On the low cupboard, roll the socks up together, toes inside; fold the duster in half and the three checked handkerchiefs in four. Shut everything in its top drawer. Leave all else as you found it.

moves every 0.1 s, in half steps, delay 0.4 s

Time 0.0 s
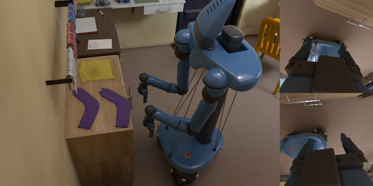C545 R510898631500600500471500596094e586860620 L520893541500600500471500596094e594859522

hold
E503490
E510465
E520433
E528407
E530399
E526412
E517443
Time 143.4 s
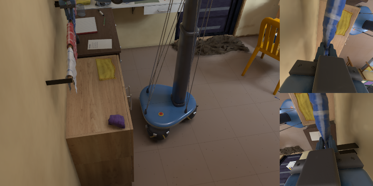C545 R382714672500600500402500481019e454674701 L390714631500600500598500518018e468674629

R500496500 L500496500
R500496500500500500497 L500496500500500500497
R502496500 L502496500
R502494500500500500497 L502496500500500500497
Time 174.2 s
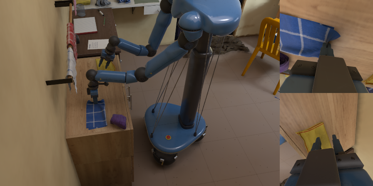C545 R433807624459591492410458492040e522793656 L427833555501599489482511598003e506772562

hold
hold
L500492498508500500500
L501484496516500501500
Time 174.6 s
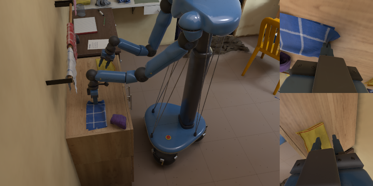C545 R433807624459591492410458492040e522793656 L427833554502599486482514597002e506772562

L501480496518500503500
L501480494518500503500
L503480494518500501500
L501482492516500503500
L501482492514500503500
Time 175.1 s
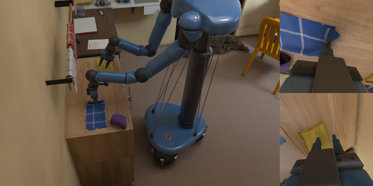C545 R433807624459591492410458492040e522793656 L427831554502600492482508598002e506772560

L501482492512500502500
L501488496508500501500
hold
hold
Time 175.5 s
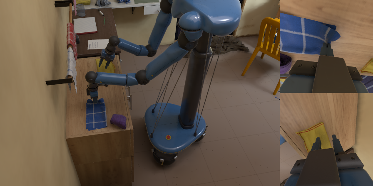C545 R433807624459591492410458492040e522793656 L427827552499600505482495598002e507773556

hold
L500508500496500499500
L500518502492500499500
L499522504490500498500
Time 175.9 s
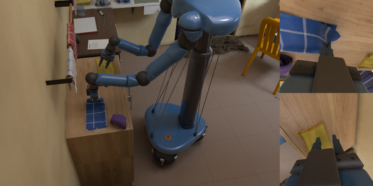C545 R433807624459591492410458492040e522793656 L428825551498599511482489598002e508773554

L500520502490500500500
L500520502490500500500
L500520502492500499516
L500510502494500499500
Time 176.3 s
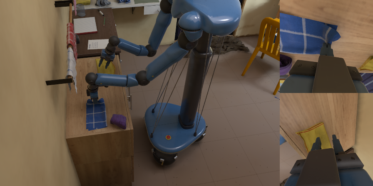C545 R433807624459591492410458492040e522793656 L428827552499600508482492598002e508773555

hold
hold
hold
hold
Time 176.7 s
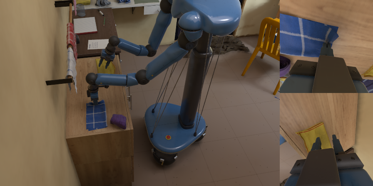C545 R433807624459591492410458492040e522793656 L428832552500600500482500598002e507773557

L500500500500500500514
L499500504
L498498510500500500519
L498496512
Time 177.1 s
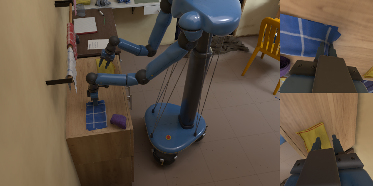C545 R433807624459591492410458492040e522793656 L427832552500600499482501598018e507773558

L498496512
L499496514
L499496514
hold
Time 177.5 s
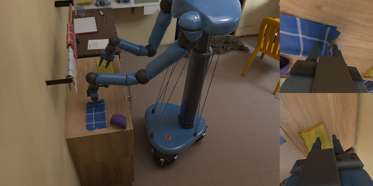C545 R433807624459591492410458492040e522793656 L427832554500600499482501598051e507773558

L500498498
L501498496
hold
hold
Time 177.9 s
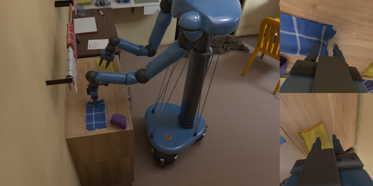C545 R433807624459591492410458492040e522793656 L427831556500600499482501598051e507773559

hold
L500500488
L502504478498500500500
L501506482
L501508492
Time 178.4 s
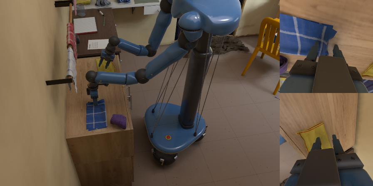C545 R433807624459591492410458492040e522793656 L427831556500600499482501598051e507773559

L500510498
L502510500
L500506502
hold
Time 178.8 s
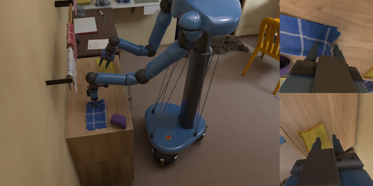C545 R433807624459591492410458492040e522793656 L427831553500600499482501598051e507773558

hold
L502504500500500500494
hold
hold
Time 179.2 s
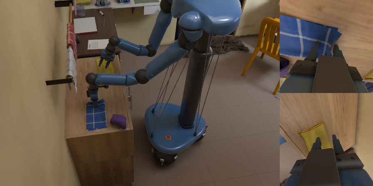C545 R433807624459591492410458492040e522793656 L427833552500600498482502598051e506773558

hold
L500504500502500500494
L500504498
L501504496500500500493
L501504494
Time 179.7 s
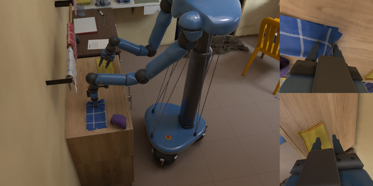C545 R433807624459591492410458492040e522793656 L427833552500600498482502598049e507773558

L503504494500500500494
L503504494
L503504494500500498495
L501504492
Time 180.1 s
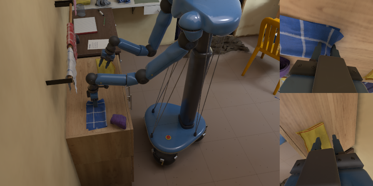C545 R433807624459591492410458492040e522793656 L427833552500600498482502598032e507773558

L501504494500500500494
L503504494
L503504494498500500494
L503504493
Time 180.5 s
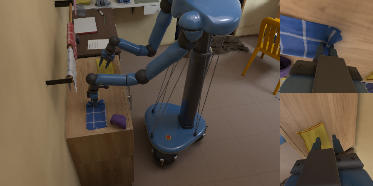C545 R433807624459591492410458492040e522793656 L427833551500600497482503598021e507773558

L501504492498500500496
L502504490494500499500
L502504488492500499497
L503504493
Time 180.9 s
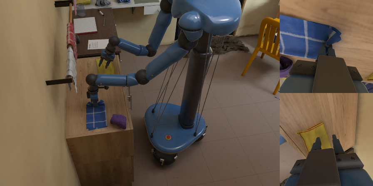C545 R433807624459591492410458492040e522793656 L428833549500600496482504598011e507773557

L503504496
hold
hold
hold
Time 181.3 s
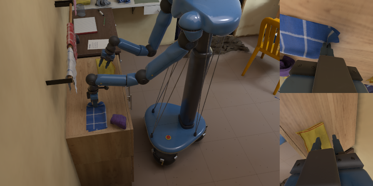C545 R433807624459591492410458492040e522793656 L428833547501600493482507598003e507773557

L502494498506502499500
L503484496512502500500
L501476494516500503500
L501474492518500503500
L502470488520500504500
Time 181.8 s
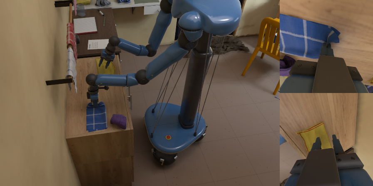C545 R433807624459591492410458492040e522793656 L428833547501600492482508598003e507773557

L501468484524500504500
L504470480523500506500
L503472474523500506500
L505476472523500506500
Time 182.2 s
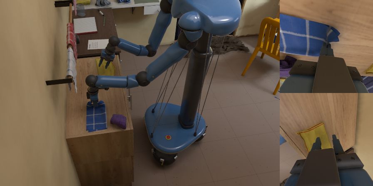C545 R433807624459591492410458492040e522793656 L428828545499600505482495598003e508774554

L504480470521500508500
L506486467520502510500
L507488463520502510500
L507490463519500510500
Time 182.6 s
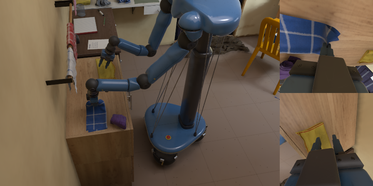C545 R433807624459591492410458492040e522793656 L429821540495597523483476596003e509774547

L505492462517500509500
L507498463515502507500
L507502465513502507500
L504510466513500507500
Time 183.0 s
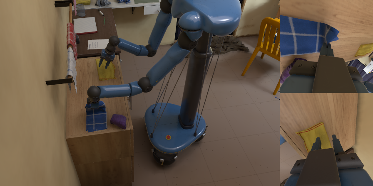C545 R433807624459591492410458492040e522793656 L430818533488592538486461591003e511773540

L504516466511500506500
L506518469511502504500
L505518472511502504500
L505518474507500503500
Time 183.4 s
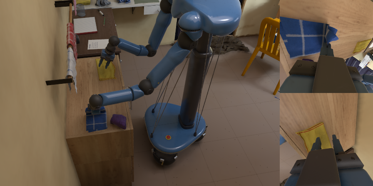C545 R433807624459591492410458492040e522793656 L432818525483586548490450586003e512772534

L504520476504500503500
L504520478504500503500
L504520480
L503522482502500502500
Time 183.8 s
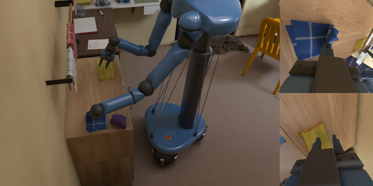C545 R433807624459591492410458492040e522793656 L433822518481581556492442581003e512769527

L503520484502500502500
L503512493
L502504498
hold
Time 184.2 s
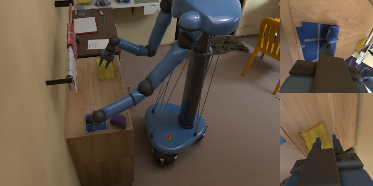C545 R433807624459591492410458492040e522793656 L433827514479579558493440580003e511765523

hold
hold
hold
L500500498502500502510
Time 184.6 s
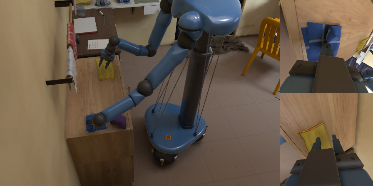C545 R433807624459591492410458492040e522793656 L434829512479579558494440579003e510763522

L499500494
hold
L500498498
L503500493498500500500
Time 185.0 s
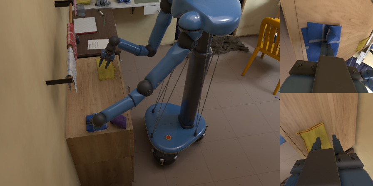C545 R433807624459591492410458492040e522793656 L434829512479579558494440579003e510763522

L503502482492500499500
L505502474485498495500
L505502472478496490500
L505504474472496487500
